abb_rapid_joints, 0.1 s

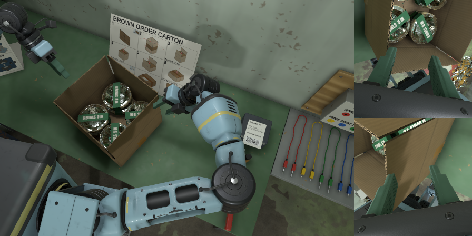R joints 116 75 -114 101 -47 71 12, 399 -333 254, -9 65 -76, 0 -76 -65, 48. L joints 109 27 -88 92 -59 77 36, 428 19 342, -23 -44 -87, -41 -76 50, 48. Torso joints 504. Base. Camera 23 -460 1054, 40 8 -91, 19 -98 0
T_ROB_R: MoveAbsJ [115.7,74.9,-113.9,100.6,-46.9,71.2,12.3], vmax, fine, tool0;
T_ROB_R: g_MoveTo 48.0;
T_ROB_L: MoveAbsJ [108.9,27.1,-88.2,92.4,-58.7,76.9,35.6], vmax, fine, tool0;
T_ROB_L: g_MoveTo 48.0;
Set_torso [504.3];
Set_base [0.0,0.0,0.0];

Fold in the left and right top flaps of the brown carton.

T_ROB_R: MoveAbsJ [115.6,79.0,-113.9,106.2,-47.8,68.4,16.1], vmax, fine, tool0;
T_ROB_R: g_MoveTo 8.0;
T_ROB_L: MoveAbsJ [108.3,26.7,-88.6,93.1,-59.5,75.8,36.2], vmax, fine, tool0;
T_ROB_L: g_MoveTo 88.0;
Set_base [-0.1,0.0,0.0];
